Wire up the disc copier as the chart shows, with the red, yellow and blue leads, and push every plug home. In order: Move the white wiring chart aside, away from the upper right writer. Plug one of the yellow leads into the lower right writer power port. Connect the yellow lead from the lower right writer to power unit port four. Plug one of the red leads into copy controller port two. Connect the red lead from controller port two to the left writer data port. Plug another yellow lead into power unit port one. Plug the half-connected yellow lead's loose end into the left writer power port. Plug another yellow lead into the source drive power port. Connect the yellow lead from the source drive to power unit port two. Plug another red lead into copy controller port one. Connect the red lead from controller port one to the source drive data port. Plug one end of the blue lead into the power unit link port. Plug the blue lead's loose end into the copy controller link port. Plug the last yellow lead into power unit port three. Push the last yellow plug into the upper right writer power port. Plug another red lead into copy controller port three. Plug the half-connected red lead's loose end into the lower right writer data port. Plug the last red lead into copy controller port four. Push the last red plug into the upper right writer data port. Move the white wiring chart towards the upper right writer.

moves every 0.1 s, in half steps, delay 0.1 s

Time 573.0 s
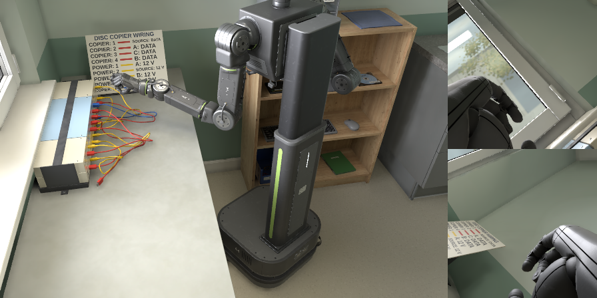C538 R526712676426549545446416502013t514521590i514557591m506537562r491534555l482532551e627694612 L394702617414549513547587484013t514479590i514443592m505464562r492466556l482467550e508712571

L772560606473610507500e580458368
L771544572487600503500e570450382
L752522542496586499500e557446397
L723506520504572495500e545446413
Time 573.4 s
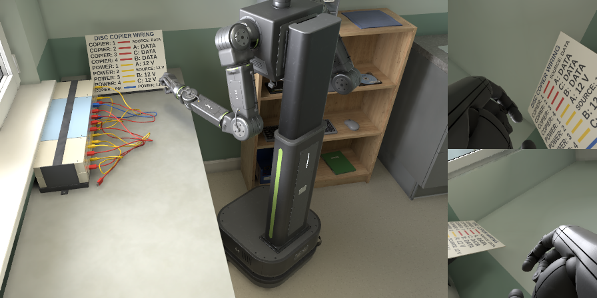C538 R526712676426549545446416502013t514521590i514557591m506537562r491534555l482532551e627694612 L443713640434551555516581443013t514479590i514443592m505464562r492466556l482467550e524705548

L685494505508558494500e532450430
L642486497510544494500
L595486495507530496500
L552492498505518497500
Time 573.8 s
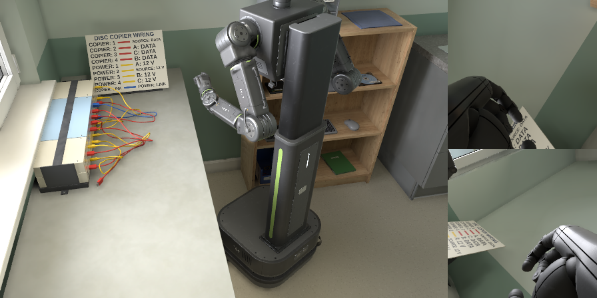C538 R526712676426549545446416502013t514521590i514557591m506537562r491534555l482532551e627694612 L479713642460551576496582444013t514479590i514443592m505464562r492466556l482467550e532696534

hold
hold
hold
hold
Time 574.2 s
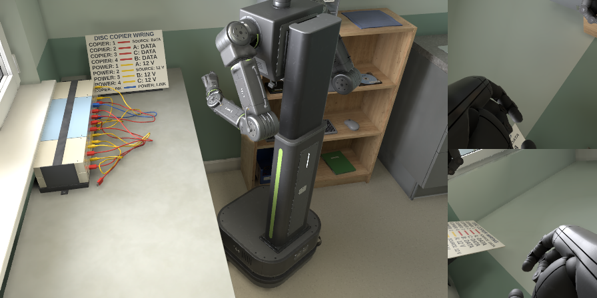C538 R526712676426549545446416502013t514521590i514557591m506537562r491534555l482532551e627694612 L486712642467549580493584446013t514479590i514443592m505464562r492466556l482467550e533694532

hold
hold
L498500501
hold
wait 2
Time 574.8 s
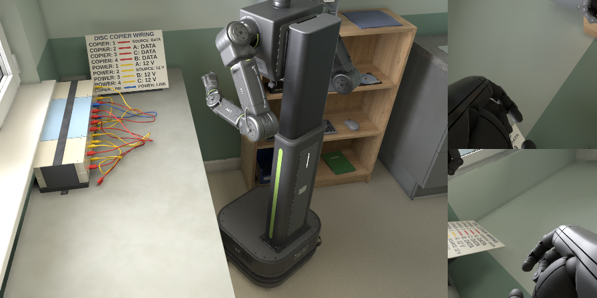C538 R526712676426549545446416502013t514521590i514557591m506537562r491534555l482532551e627694612 L486712642467549580493584446013t514479590i514443592m505464562r492466556l482467550e533694532

hold
B498502506
B495505517
B491509530
B487513543
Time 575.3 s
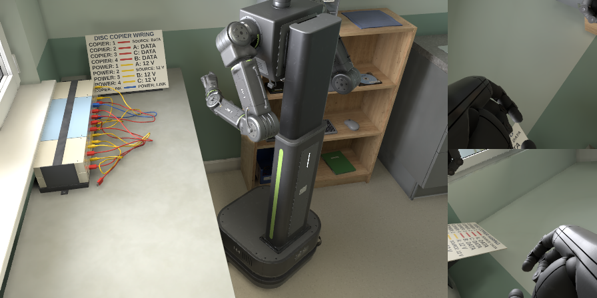C538 R524712674425549544446416501013t514521590i514557591m506537562r491534555l482532551e627694612 L485712640465549580494584445013t514479590i514443592m505464562r492466556l482467550e534694530

B483516554
B481519562
B479520569
L500500500 B477521573
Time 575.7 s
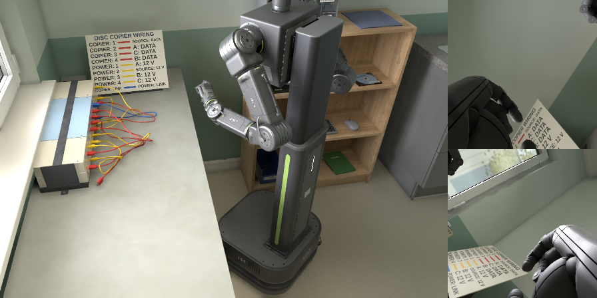C538 R512712658419549531446416492013t514521590i514557591m506537562r491534555l482532551e623694613 L478712617453549573503584445013t514479590i514443592m505464562r492466556l482467550e544694517

B477522574
B477522573
B478520571
B480519565
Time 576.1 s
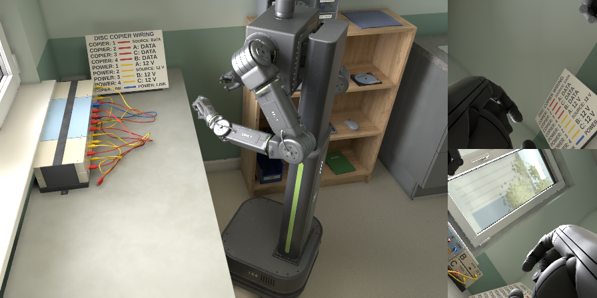C538 R499712632414549513449416480013t514521590i514557591m506537562r491534555l482532551e618694613 L475712585438549561515584447013t514479590i514443592m505464562r492466556l482467550e562694502

B483517556
B486514546
B489510535
B493506522
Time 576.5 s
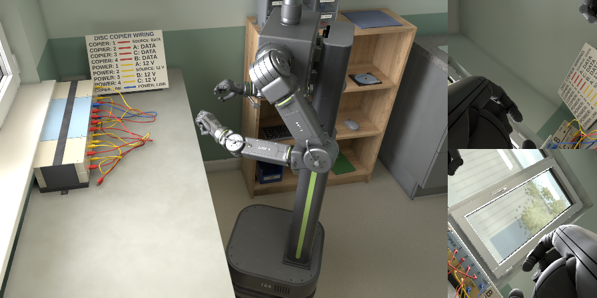C538 R494711609413549497454416472013t514521590i514557591m506537562r491534555l482532551e613694612 L478712559428549549524584451013t514479590i514443592m505464562r492466556l482467550e578694493

B497503510
B499503508
B499507517
B499513531
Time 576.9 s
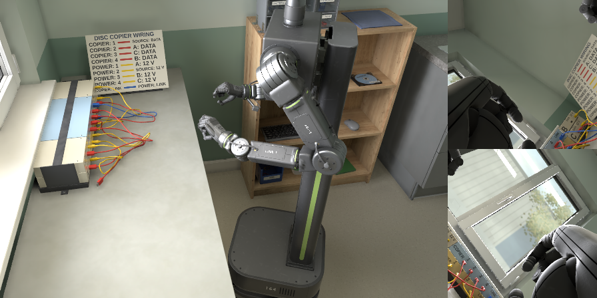C538 R493712604413549493455416470013t514521590i514557591m506537562r491534555l482532551e612694611 L480712553426549546526584452013t514479590i514443592m505464562r492466556l482467550e583694491

B497519543
B496523554
B495526563
B495528569
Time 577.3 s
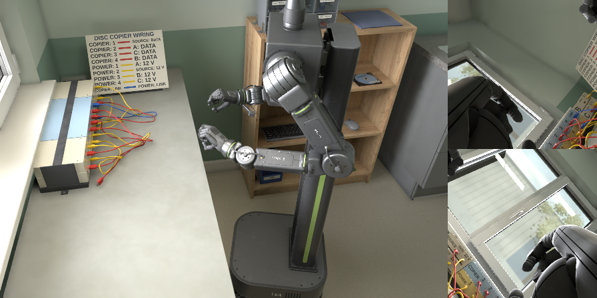C538 R487712586415549482459416464013t514521590i514557591m506537562r491534555l482532551e605694609 L481712534421549536532584456013t514479590i514443592m505464562r492466556l482467550e590694486

B494530573
B494531574
B494530573
B494528570
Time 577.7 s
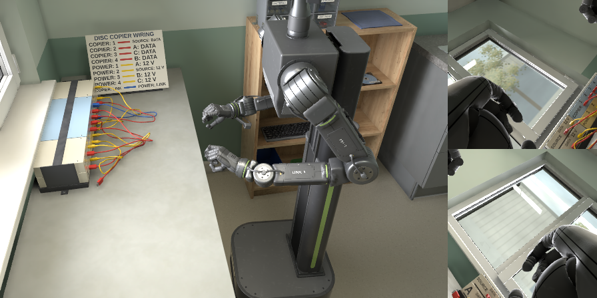C538 R483712555421549464468416456013t514521590i514557591m506537562r491534555l482532551e593694602 L488712503415549518541584464013t514479590i514443592m505464562r492466556l482467550e606694479

B494526564
B495523556
B497519546
B498515535
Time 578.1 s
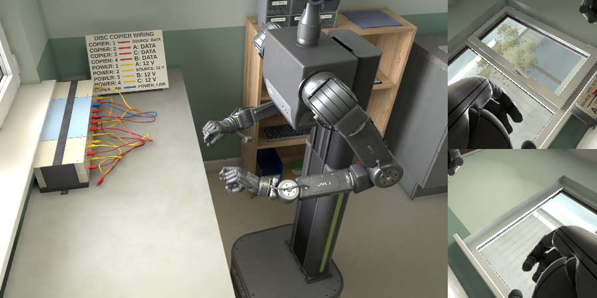C538 R485712526429549449477416451013t514521590i514557591m506537562r491534555l482532551e584694595 L501712476413549501547584472013t514479590i514443592m505464562r492466556l482467550e620694476

B499509522
B500504510
L498500504500500500500 B501503508
B503507517
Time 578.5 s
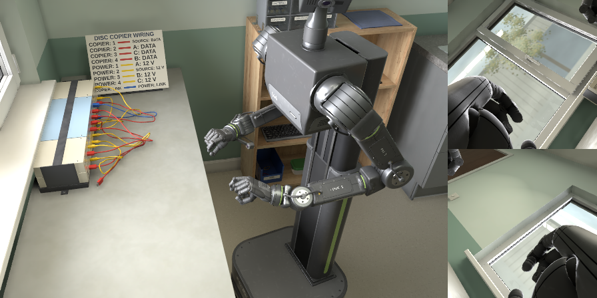C538 R488711516433549444481416449013t514521590i514557591m506537562r491534555l482532551e581694591 L507712467413549495549584476013t514479590i514443592m505464562r492466556l482467550e626694476

B506512531
B508517544
B510522554
B511526563
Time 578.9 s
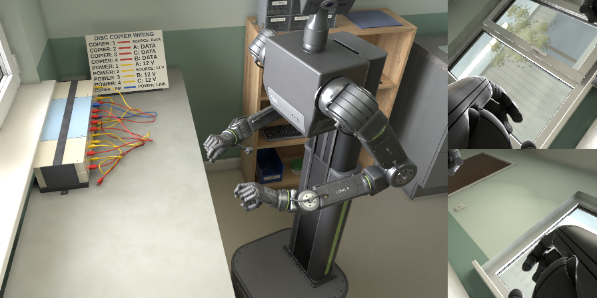C538 R488712504438549438485416448013t514521590i514557591m506537562r491534555l482532551e574694586 L511712456414549487551584480013t514479590i514443592m505464562r492466556l482467550e630694476

B512528569
L500500498 B513529573
B513529575
B512529573
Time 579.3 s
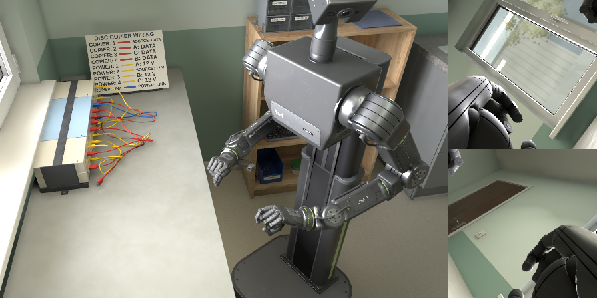C538 R494712473452549427496416446013t514521590i514557591m506537562r491534555l482532551e561694572 L526712431418549470554584491013t514479590i514443592m505464562r492466556l482467550e638694475

B512528569
B511525563
B509522555
B508518544
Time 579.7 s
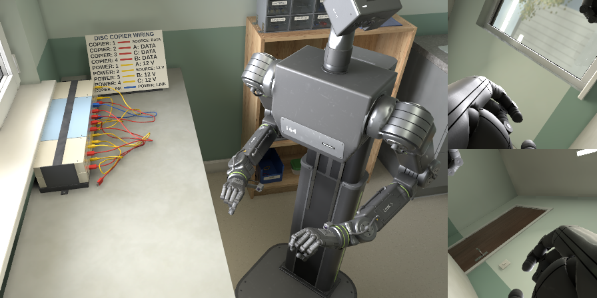C538 R506712443469549419508416446013t514521590i514557591m506537562r491534555l482532551e551694555 L547712409427549453554584503013t514479590i514443592m505464562r492466556l482467550e647694476

B506513532
B504507519
hold
hold
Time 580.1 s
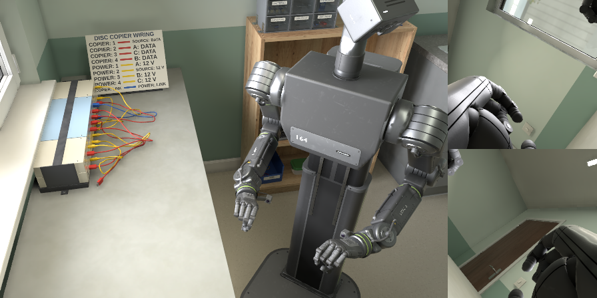C538 R515712430477549416514416447013t514521590i514557591m506537562r491534555l482532551e548694546 L559712401432549446554584509013t514479590i514443592m505464562r492466556l482467550e651694477

hold
hold
hold
hold
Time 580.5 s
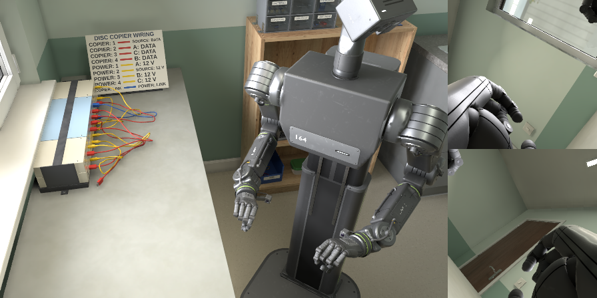C538 R515712431477549416513416447013t514521590i514557591m506537562r491534555l482532551e548694546 L558712401432549446554584508013t514479590i514443592m505464562r492466556l482467550e651694477

E494500
E479499
E458498
E433498
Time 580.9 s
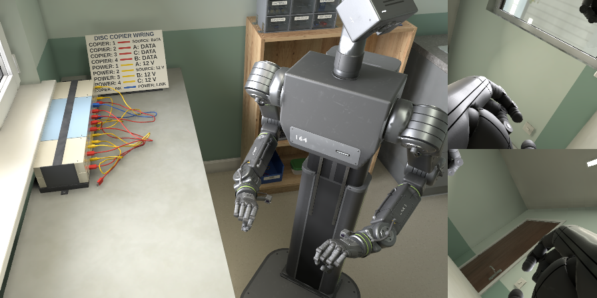C538 R515712430477549416513416447013t514521590i514557591m506537562r491534555l482532551e548694546 L558712401432549446554584509013t514479590i514443592m505464562r492466556l482467550e651694477

E409497
E387496
E367496
E350495
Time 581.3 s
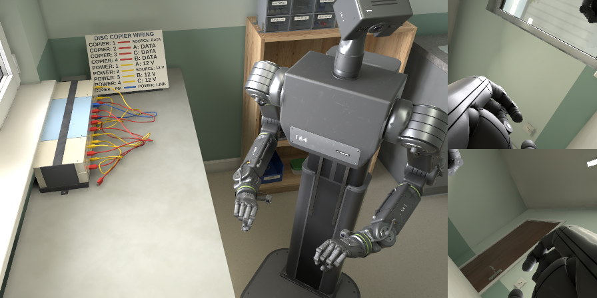C538 R515712430477549416513416447013t514521590i514557591m506537562r491534555l482532551e548694546 L558712401432549446554584509013t514479590i514443592m505464562r492466556l482467550e651694477

E337495
E327494
E322494
E321494
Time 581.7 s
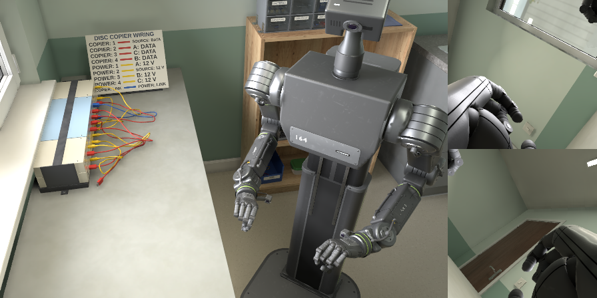C538 R515712430477549416513416447013t514521590i514557591m506537562r491534555l482532551e548694546 L558712401432549446554584509013t514479590i514443592m505464562r492466556l482467550e651694477

E324494
E331494
E342495
E357495
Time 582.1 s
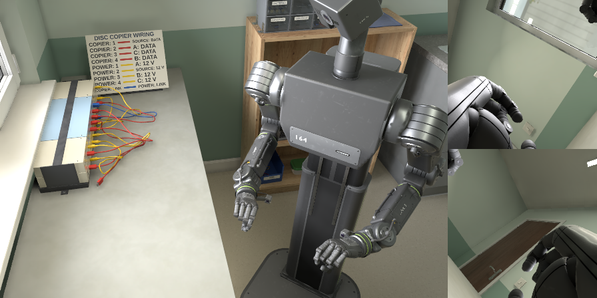C538 R515712430477549416513416447013t514521590i514557591m506537562r491534555l482532551e548694546 L558712401432549446554584509013t514479590i514443592m505464562r492466556l482467550e651694477

E375496
E397497
E420498
E445498
